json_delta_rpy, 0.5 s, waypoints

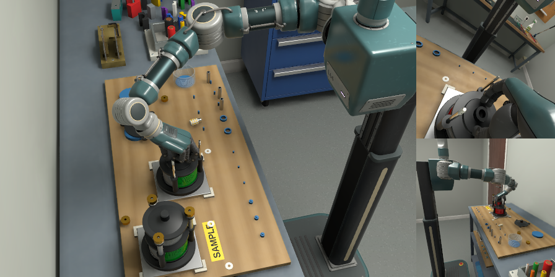R 521 -17 124, -3 -1 -100, -97 24 3, 43, tips 15 15 124, 24 73 125, 6 73 126, -10 41 63, -22 39 56. Base. Camera 627 813 1088, -15 -67 -73, -97 22 0

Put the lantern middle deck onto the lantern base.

{"arm": {"position": {"x": 0.1, "y": 0.1, "z": 24.1}, "rotation": {"roll": 0.1, "pitch": 0.0, "yaw": 0.0}, "grip": 0.37, "thumb": {"thumb_x": 0.5, "thumb_y": 8.2, "thumb_z": -0.9}, "index": {"index_x": -0.5, "index_y": -3.9, "index_z": -0.6}, "middle": {"middle_x": 0.0, "middle_y": -3.4, "middle_z": -1.0}, "ring": {"ring_x": 0.0, "ring_y": -0.4, "ring_z": 2.9}, "little": {"little_x": 0.6, "little_y": -0.1, "little_z": 2.7}}}
